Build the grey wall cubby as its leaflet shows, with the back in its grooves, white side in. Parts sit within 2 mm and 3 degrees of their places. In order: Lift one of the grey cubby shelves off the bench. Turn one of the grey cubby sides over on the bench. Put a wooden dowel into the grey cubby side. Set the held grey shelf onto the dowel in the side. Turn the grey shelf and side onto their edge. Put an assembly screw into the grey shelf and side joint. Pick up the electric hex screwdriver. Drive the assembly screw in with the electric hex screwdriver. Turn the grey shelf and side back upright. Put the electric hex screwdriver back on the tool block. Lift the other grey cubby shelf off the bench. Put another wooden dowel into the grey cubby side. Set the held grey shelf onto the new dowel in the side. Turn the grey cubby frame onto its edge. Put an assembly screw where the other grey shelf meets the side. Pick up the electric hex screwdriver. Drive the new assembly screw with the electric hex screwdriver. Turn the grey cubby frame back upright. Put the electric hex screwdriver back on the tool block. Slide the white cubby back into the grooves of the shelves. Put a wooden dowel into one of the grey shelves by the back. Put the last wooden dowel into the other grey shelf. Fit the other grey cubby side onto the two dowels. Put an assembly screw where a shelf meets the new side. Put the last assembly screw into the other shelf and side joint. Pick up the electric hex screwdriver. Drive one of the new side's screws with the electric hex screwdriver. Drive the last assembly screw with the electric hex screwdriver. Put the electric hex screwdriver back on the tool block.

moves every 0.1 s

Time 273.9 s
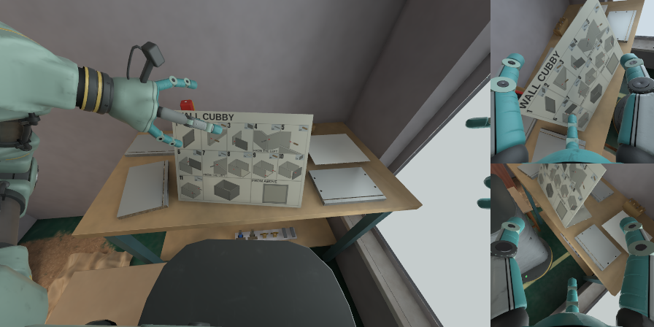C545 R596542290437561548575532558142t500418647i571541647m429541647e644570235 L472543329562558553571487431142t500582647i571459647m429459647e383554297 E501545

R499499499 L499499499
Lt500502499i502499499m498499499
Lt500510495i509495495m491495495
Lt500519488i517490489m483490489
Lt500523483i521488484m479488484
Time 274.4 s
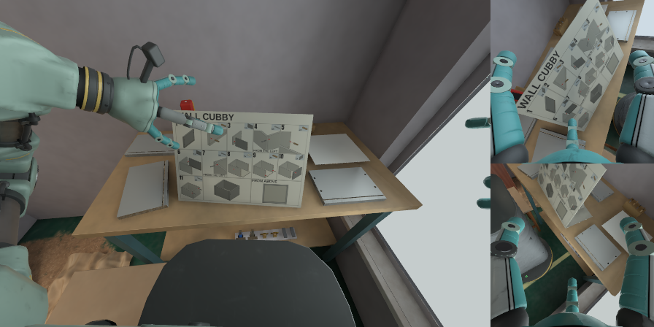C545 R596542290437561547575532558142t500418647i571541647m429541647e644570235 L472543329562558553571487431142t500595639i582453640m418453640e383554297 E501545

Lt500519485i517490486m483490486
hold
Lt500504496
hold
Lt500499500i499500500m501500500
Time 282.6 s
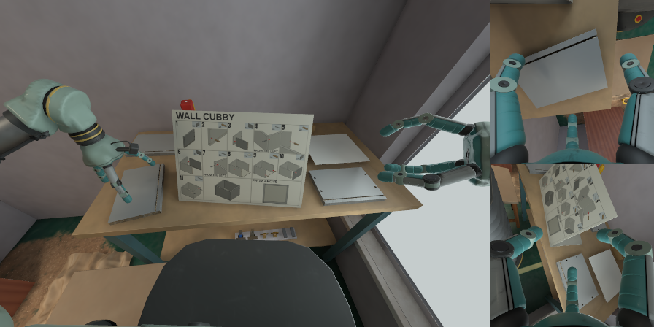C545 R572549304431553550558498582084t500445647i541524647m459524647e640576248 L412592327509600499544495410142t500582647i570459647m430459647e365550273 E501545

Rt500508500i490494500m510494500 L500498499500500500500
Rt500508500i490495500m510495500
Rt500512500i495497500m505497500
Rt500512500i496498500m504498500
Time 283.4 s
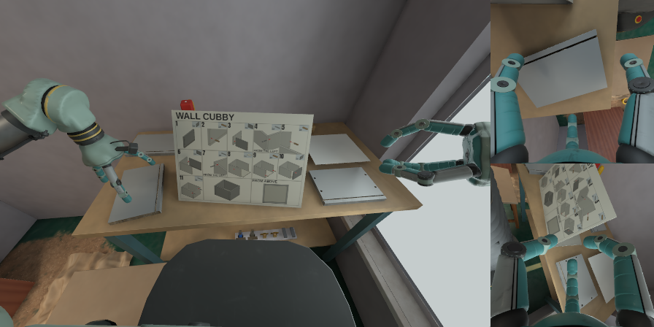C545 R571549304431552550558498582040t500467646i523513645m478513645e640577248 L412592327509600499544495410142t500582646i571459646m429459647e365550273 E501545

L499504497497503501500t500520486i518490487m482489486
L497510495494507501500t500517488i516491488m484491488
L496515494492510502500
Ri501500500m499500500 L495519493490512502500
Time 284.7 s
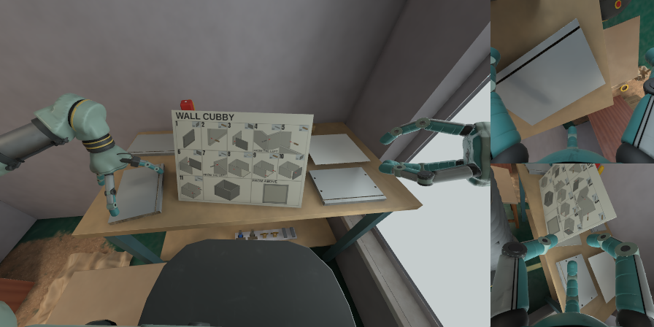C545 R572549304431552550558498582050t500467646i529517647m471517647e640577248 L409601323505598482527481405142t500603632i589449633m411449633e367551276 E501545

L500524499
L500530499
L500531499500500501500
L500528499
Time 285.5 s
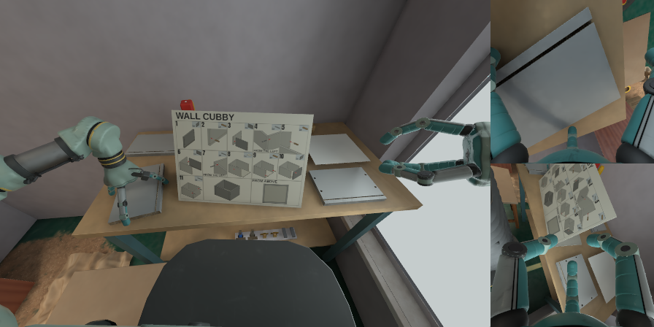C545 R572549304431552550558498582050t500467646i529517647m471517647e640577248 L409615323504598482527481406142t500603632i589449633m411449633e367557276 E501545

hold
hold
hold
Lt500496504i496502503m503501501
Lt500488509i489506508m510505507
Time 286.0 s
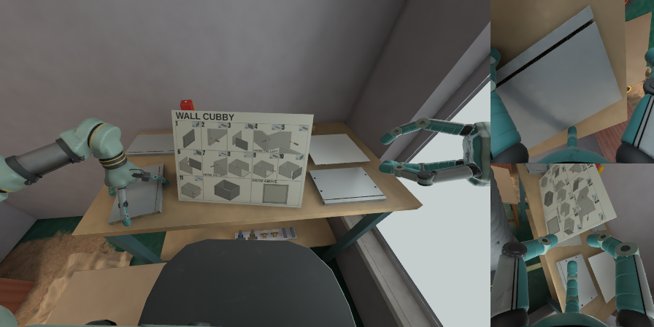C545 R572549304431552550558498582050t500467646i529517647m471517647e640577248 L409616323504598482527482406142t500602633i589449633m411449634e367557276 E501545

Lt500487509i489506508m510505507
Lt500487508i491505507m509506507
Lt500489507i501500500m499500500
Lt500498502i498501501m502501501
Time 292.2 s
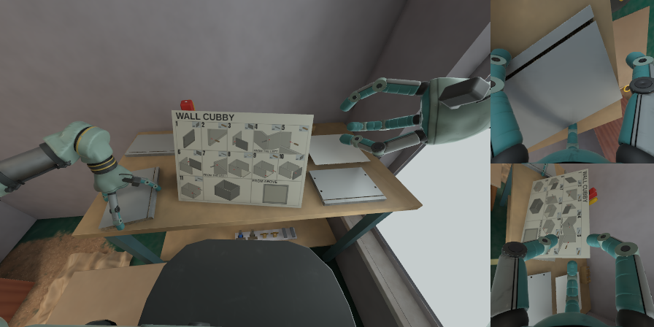C545 R551537314429548552536462585050t500467646i529517647m471517647e636562270 L405616319505598483525482405142t500588643i583453639m418454639e364556270 E501545

Lt500483505i472515510m529516510
Lt500486504m529514510
hold
Lt500497501i473508509
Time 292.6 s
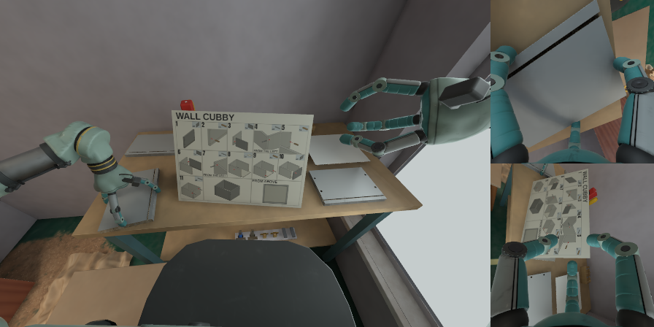C545 R551537314429548552536462585050t500467646i529517647m471517647e636562270 L405616319504598483525482405142t500572647i581461641m420463642e364556270 E501545

hold
Lm529507508
Lt500499500
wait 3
R495497501503499498500 L500498498
R488494503506497495500 L500494498
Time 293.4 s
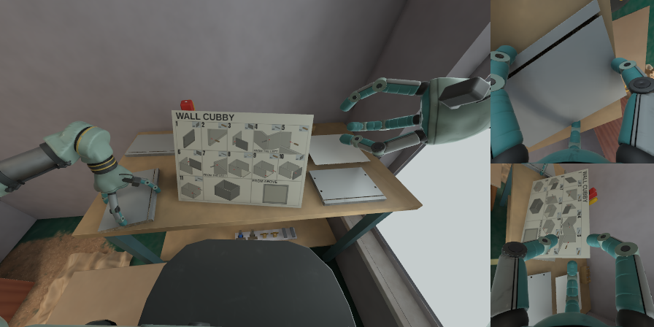C545 R551537314429548552536462585050t500467646i529517647m471517647e636562270 L405616319504598483525482405142t500570648i581462641m420463642e364556270 E501545

R475488507511494491500 L500484498
R463484511515491487500 L500472500500499499500
R453480513518489484500 L497457502503496499500i472507508
R447477514519486482500 L494448503506492498500t500494502i469509509m533510508
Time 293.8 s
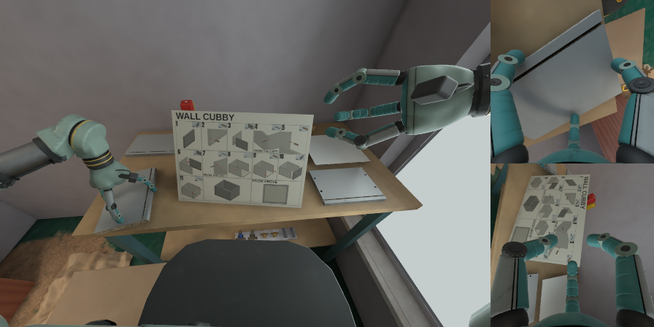C545 R542533317430549553525448582050t500467646i529517647m471517647e630555281 L405610319505598483526482405125t500570648i565466647m439467648e364554270 E501545

R443475512519484481500 L489443505511486496500t500512499i506493500m490491499
R448477508517485483500 L487447506513483496500m482489497
R464483504512490488500 L490463504
L494479502506492498500
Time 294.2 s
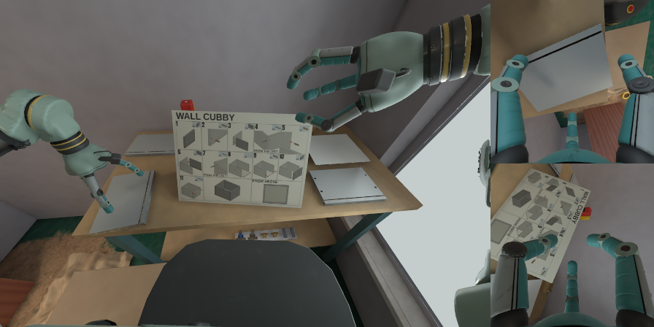C545 R527527320432553551502431573050t500467646i529517647m471517647e619542294 L402594321510599495539492408142t500581647i569460648m431460648e362549264 E501545

R494496500503498498500 Lt500502499
L501496500i501499499
R501499499 L502498500
hold
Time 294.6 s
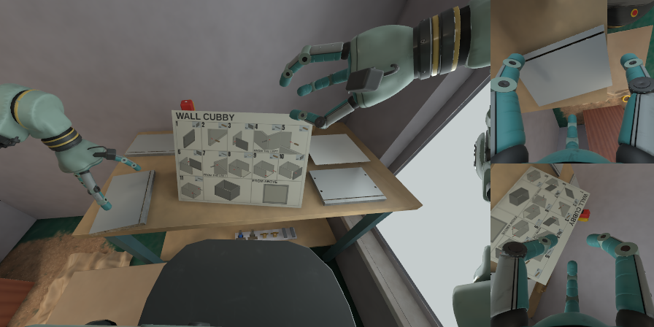C545 R525526321432553551499430571050t500467646i529517647m471517647e617541296 L401593322511599497542493409142t500583646i571459647m429459647e361549263 E501545

hold
L500501497499501501500t500504497i504498497m496498497
R501499499 L500504496498503503500t500512492i511494492m489494492
L500508493496506505500t500520486i518490486m482490486
L501511490494509507500
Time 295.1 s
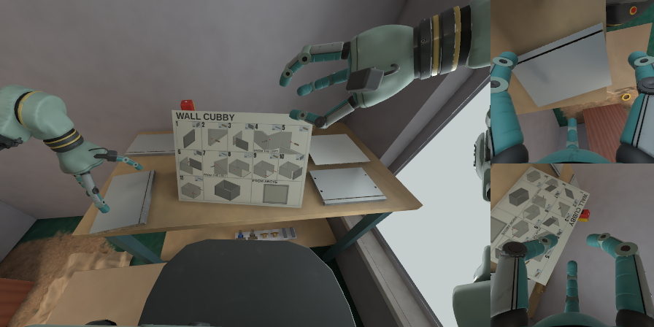C545 R525526321432552551499430571050t500467646i529517647m471517647e617541296 L401594321509599495540492409142t500593639i579454640m421454641e362549264 E501545

L503511488493510507500i510494492m490494492
L505510487492511506500
L504510488493510503500
L503511488494509500500i502499499
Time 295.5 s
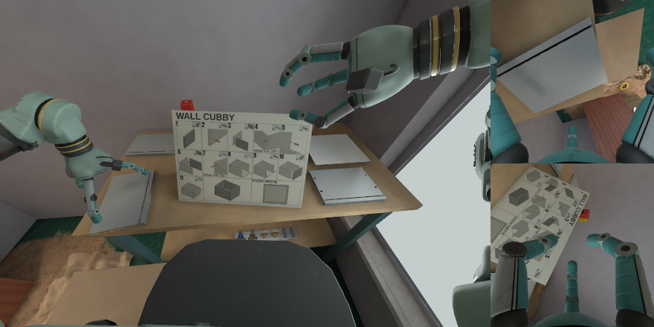C545 R525526321432552551499430571050t500467646i529517647m471517647e617541296 L402597317502599487530487406142t500603632i588449634m411449633e363549266 E501545

L500511490495507497500
L498509491496505496500
hold
hold
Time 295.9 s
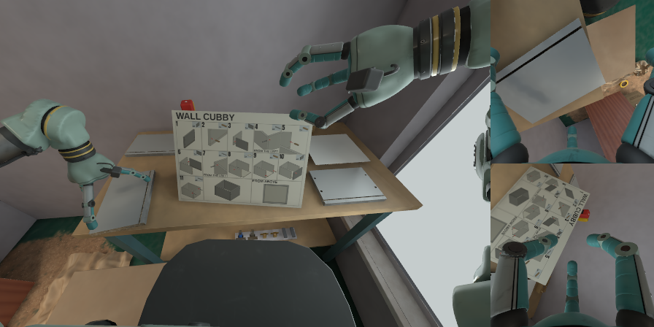C545 R525526321432552551499430571050t500467646i529517647m471517647e617541296 L402601315504598482524482405142t500603632i590448633m411449633e362550265 E501545

L500500498
hold
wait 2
L501505499
L501513499500501500500
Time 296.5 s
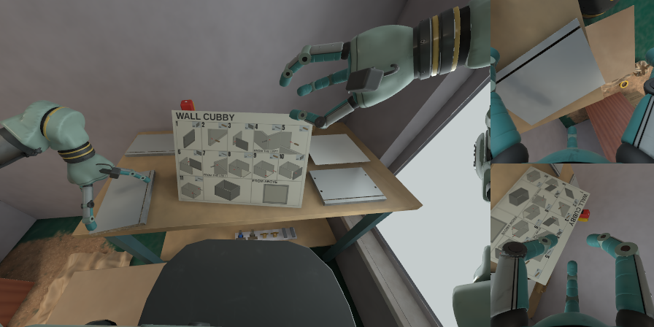C545 R525526321432552551499430571050t500467646i529517647m471517647e617541296 L401601314504598482523482405142t500603632i590448633m411449633e362550265 E501545

L501523499
L500530499
L500531500
L500528500501500500500
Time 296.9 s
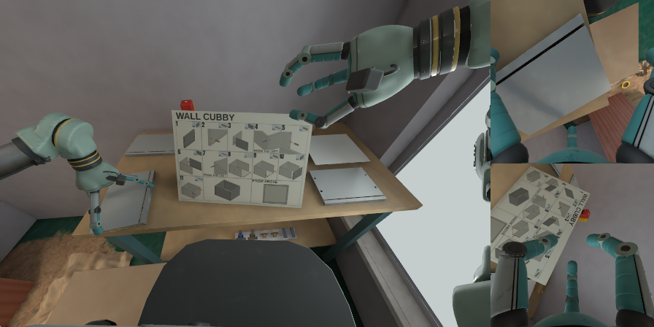C545 R525526321432552551499430571050t500467646i529517647m471517647e617541296 L401609314504598482522481404142t500603632i590448633m411449633e362553265 E501545

L501522499
L501516499
hold
L501504499
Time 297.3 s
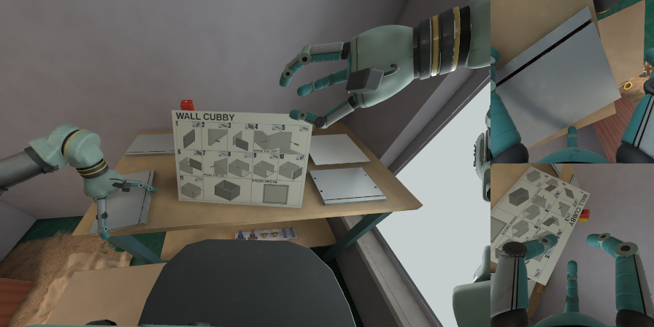C545 R525526321432552551499430571050t500467646i529517647m471517647e617541296 L401616315504598482522482404142t500603632i590448633m411449633e362555265 E501545

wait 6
L501498499
hold
hold
Lt500491507i492504506m508504506
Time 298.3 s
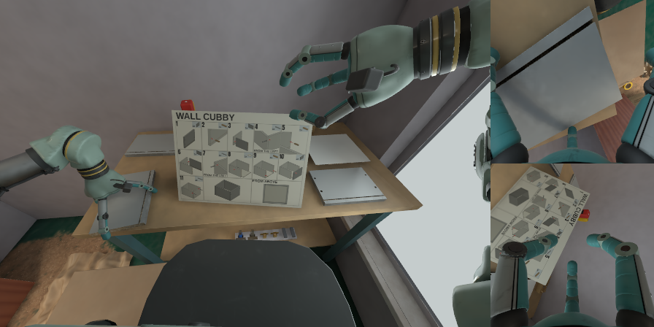C545 R525526321432552551499430571050t500467646i529517647m471517647e617541296 L401616315504598483522482404142t500603632i589448633m411449633e362555265 E501545

Lt500488509i489506508m511506508
Lt500488509i490506508m510506508
Lt500489508i490506508m507505506
Lt500490507i500500499m500500499
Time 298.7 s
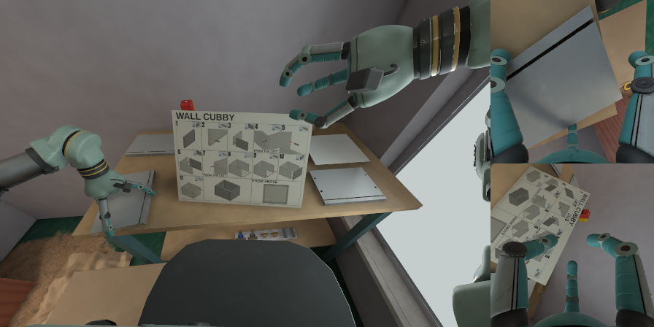C545 R525526321432552551499430571050t500467646i529517647m471517647e617541296 L401616315504598483522482404142t500589643i582453640m417453639e362555265 E501545

Lt500501499i496502502m505502502
Lt500498499i488506505m513506506
Lt500491501i478512509m523512510
Lt500484505i471516511m529516512
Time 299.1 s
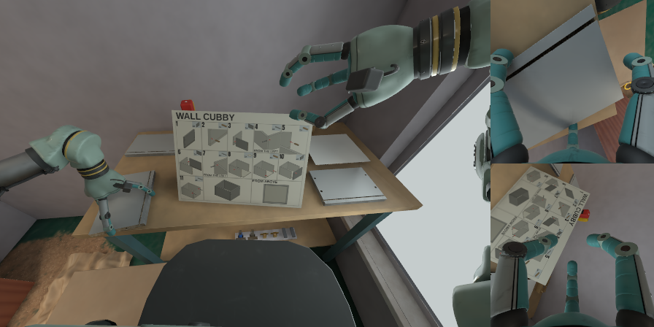C545 R525526321432552551499430571050t500467646i529517647m471517647e617541296 L401616315504598483522482404142t500582645i581457640m419457640e362555265 E501545

Lt500486504i471514510m529514510
Li471511509
Lm529509509
hold
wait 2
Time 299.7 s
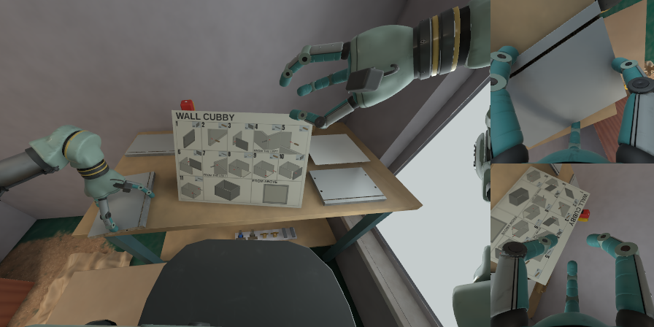C545 R525526321432552551499430571050t500467646i529517647m471517647e617541296 L401616315504598483522483404142t500571648i580463642m419462641e362555265 E501545

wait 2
Lt500495501i465511509m535511509
Lt500485502i453518508m547518509
Lt500484502i452519508m549519508
Li451518507
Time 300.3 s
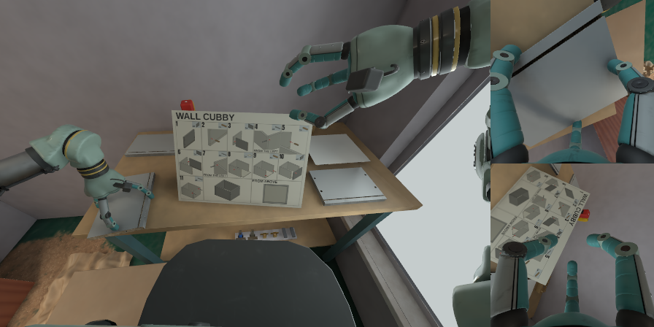C545 R525526321432552551499430571050t500467646i529517647m471517647e617541296 L401615315504598482522482404142t500564649i579467643m419466642e362555265 E501545

hold
Lt500498501i461510508m540510509
Lt500507499i471503507m530504508
Lt500515497i481497505m520497506
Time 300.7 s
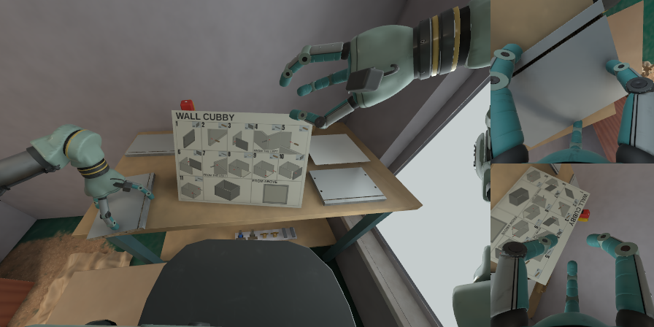C545 R525526321432552551499430571050t500467646i529517647m471517647e617541296 L401615315504598481522481404141t500563649i579468643m419467642e362555265 E501545

Lt500521495i489492503m512493504
L500499500t500518495i492491502m509492503
L500497500t500507500i490495505m511496506
L500495500i488498507m514499508
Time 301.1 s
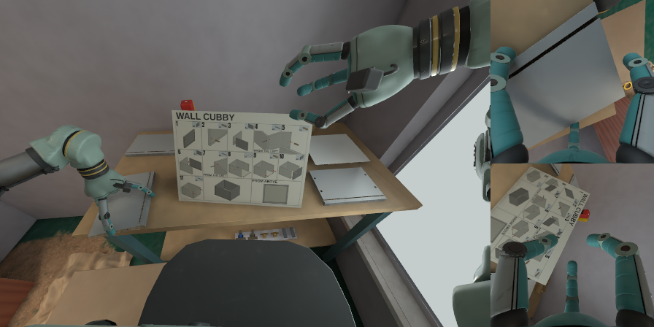C545 R525526321432552551499430571050t500467646i529517647m471517647e617541296 L401616315504598482522482404142t500585644i581459641m418459641e362555265 E501545

L500493500i486501508m516502508
L500492500t500498501i484501508m518502509
L501491500i481502508m520503508
L501491499i479502508m521503508
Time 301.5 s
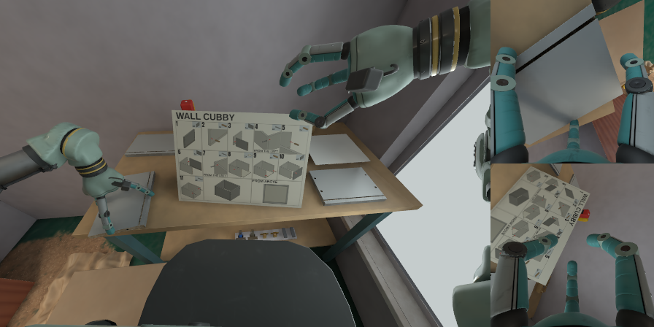C545 R525526321432553551499430571050t500467646i529517647m471517647e617541296 L401614315504598482522482404142t500582647i580458644m420459643e362554265 E501545

L501492499i478502508m523503508
L501494499i477502508m524502508
Li477502507m524502507
Lm519502505
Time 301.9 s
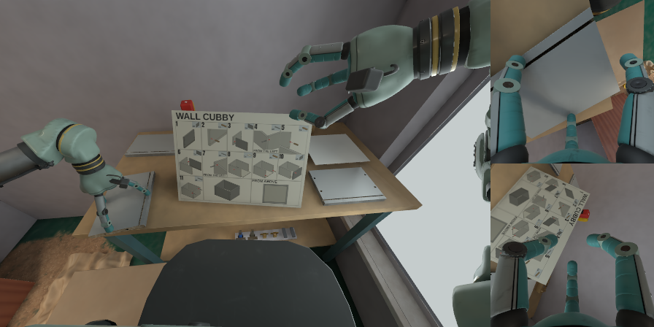C545 R525526321432552551499429571050t500467646i529517647m471517647e617541296 L401611315504599484523484404142t500582647i567458649m434458648e362553265 E501545

Li485502503
Li489502502m511502502
Li492502501m509502502
L500504497i494501501m507501501
L500500497i496501500m505501501
L500496497t500504498i502499498m500499499
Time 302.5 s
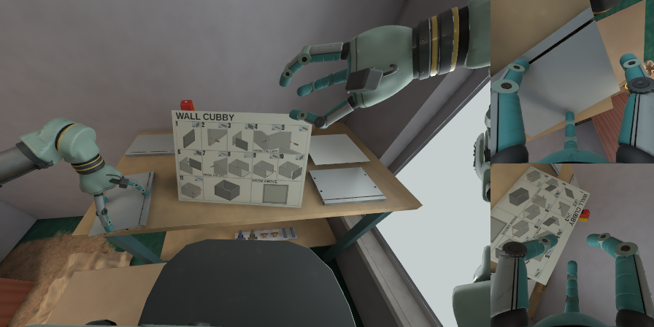C545 R525526321432552551499430571050t500467646i529517647m471517647e617541296 L401611315504599484523484404138t500582647i561458649m438458649e362553265 E501545

L500494497t500512492i512494492m489494492
L500493498t500521486i526490484m477488484
Lt500518487i526491485m474490484
Lt500511492i518495490m481494489
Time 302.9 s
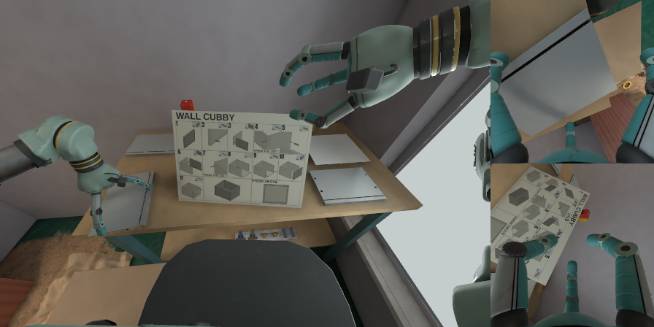C545 R525526321432552551499430571050t500467646i529517647m471517647e617541296 L401609315504598483522482404142t500602634i584450635m417449636e362553265 E501545

Lt500503497m490499495
hold
Li502499499
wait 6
L502501497498500500500
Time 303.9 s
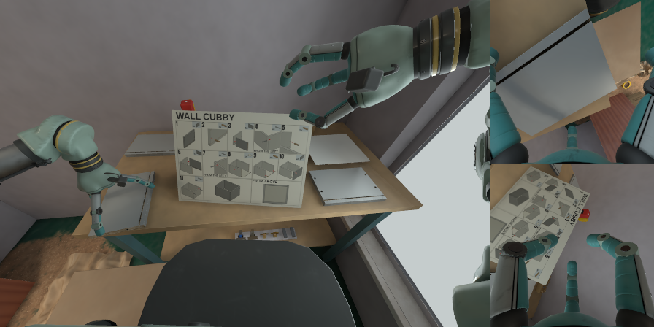C545 R525526321432552551499430571050t500467646i529517647m471517647e617541296 L401609315504598483522482404142t500603632i590448633m412449634e362553265 E501545

L502504496497500499500
L502508495496499499500
L502512495496499499500
L502514496
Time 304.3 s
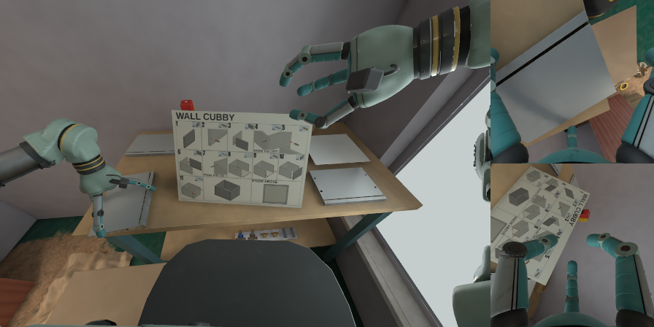C545 R525526321432552551499430571050t500467646i529517647m471517647e617541296 L402612313505598479523478405142t500603632i590448633m412449634e362553265 E501545

L501514497
L501512498
L501509499
L501505499
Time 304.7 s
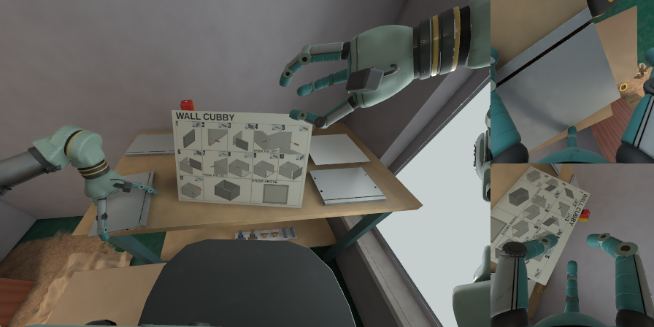C545 R525526321432552551499430571050t500467646i529517647m471517647e617541296 L402616313505597478523477405142t500603632i590448633m412449634e362555266 E501545

hold
hold
hold
Lt500496503i496502502m504503503
Lt500488509i489506508m511506509
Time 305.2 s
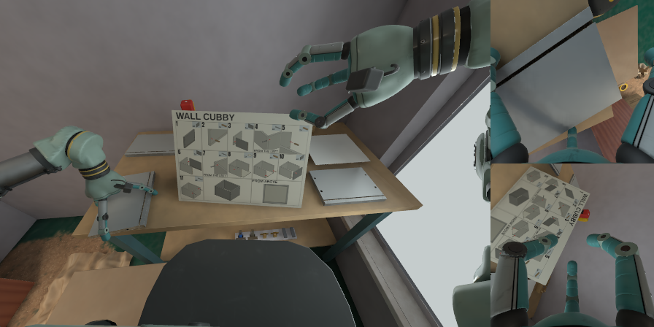C545 R525526321432552551499430571050t500467646i529517647m471517647e617541296 L402616313505597478523477405142t500602632i589448633m412449634e363555266 E501545

Lt500488509i489506508m511506509
Lt500489508i490506508m511506508
Lt500490506i501500499m499499498
Lt500495503i498501501m505502502
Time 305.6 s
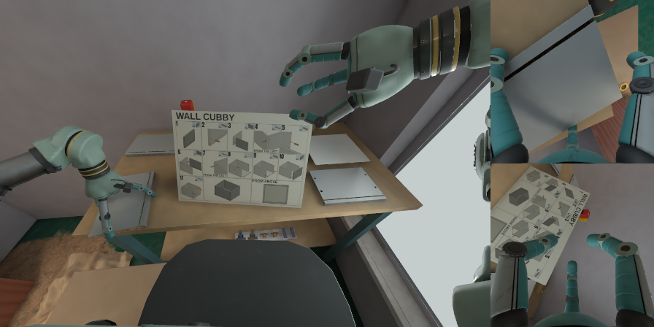C545 R525526321432552551499430571050t500467646i529517647m471517647e617541296 L402616313505597478523478405142t500587644i584453638m416453638e362555266 E501545

Lt500500499i492504504m511505505
Lt500495501i482509509m521511510
Lt500487503i472515511m530517512
Lt500485505i471515511m531516512
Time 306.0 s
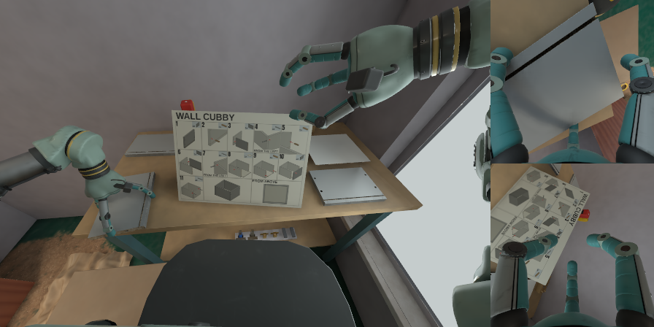C545 R525526321432552551499430571050t500467646i529517647m471517647e617541296 L402616313505597478523478405142t500578646i582459640m419459641e362555266 E501545

hold
Lt500495501i472509509m531510509
Lm531509509
Lt500499500
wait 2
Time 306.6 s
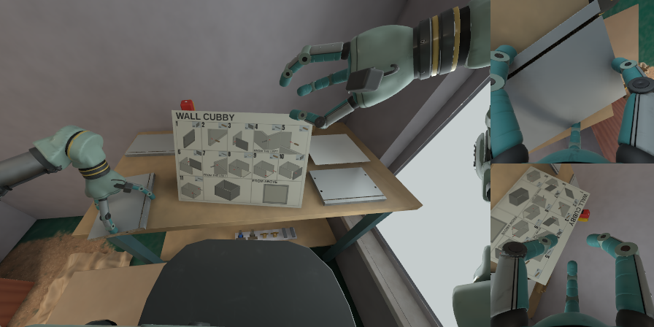C545 R525526321432552551499430571050t500467646i529517647m471517647e617541296 L402616313505598478523478405142t500570648i582462640m419463642e362555266 E501545

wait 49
L501499498
L501497498
L501495498
L500493499m531508509
L500491499
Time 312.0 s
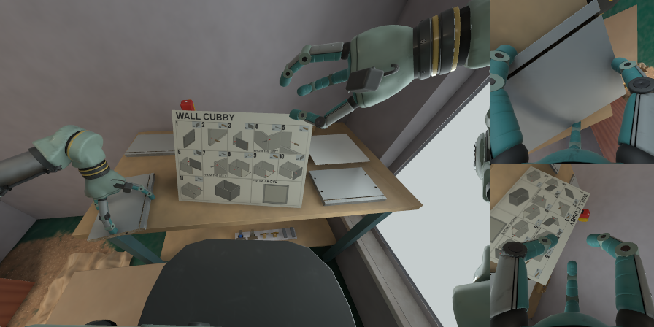C545 R525526321432552551499430571050t500467646i529517647m471517647e617541296 L402616313505597478523477405142t500570648i582462640m420464642e363555266 E501545

L500490500
L501490499i471507509
L501491499
hold
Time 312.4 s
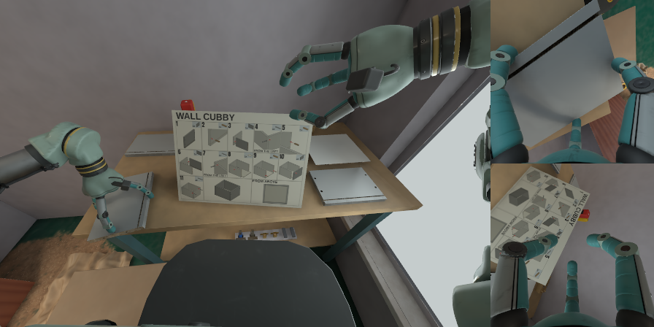C545 R525526321432552551499430571050t500467646i529517647m471517647e617541296 L402614313505597478523477405142t500570648i581463641m421465643e362554266 E501545

L501496499
Lt500514497i495495503m503496502
Lt500512499i494494504m504494503
Li493494504m505494503
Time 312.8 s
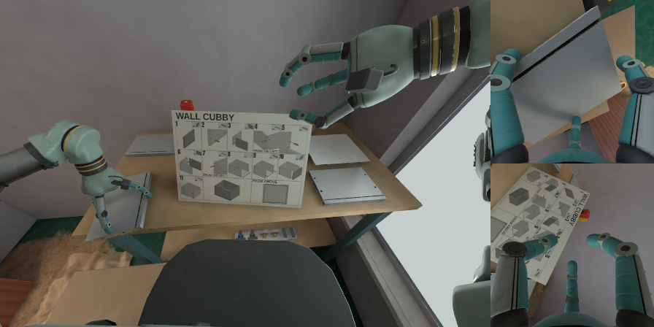C545 R525526321432552551499430571050t500467646i529517647m471517647e617541296 L402612313504597478523478405142t500580646i576460644m423465645e362554266 E501545

Li492497504m507494503
Li493498503m508494502
L499505500i492499503m509494502
L499507500m510493503
